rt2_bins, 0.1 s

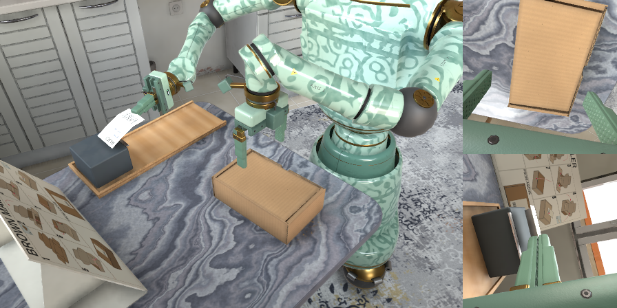R 622 -351 133, 97 21 -7, 7 -1 100, 0. L 569 46 186, 1 0 -100, -100 2 -1, 110. Base. Camera 1082 493 752, -52 -55 -65, -70 72 -5

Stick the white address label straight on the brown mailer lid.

0 121 143 128 128 129 130 255 128 128 128 128 128 128 1 128 128 128
